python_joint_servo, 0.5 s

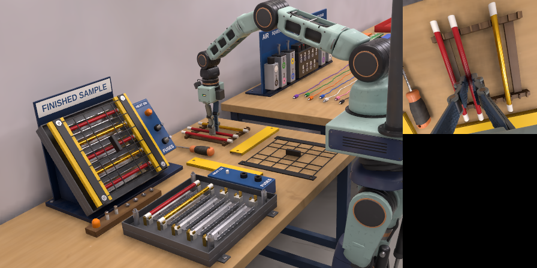R joints 6 66 -3 58 4 55 -11, 676 -87 39, 0 0 -100, 3 -100 0, 11. Torso joints 453. Base. Camera -433 1346 714, 59 -72 -36, -79 -61 -8
arm.servo_j([0.107, 1.159, -0.056, 1.020, 0.064, 0.959, -0.195])
arm.gripper.move(0.011)
torso.move(0.453)
base.move(0.000, 0.000, 0.000)

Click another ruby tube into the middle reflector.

arm.servo_j([0.048, 0.851, -0.027, 1.486, 0.028, 0.804, -0.260])
arm.gripper.move(0.000)
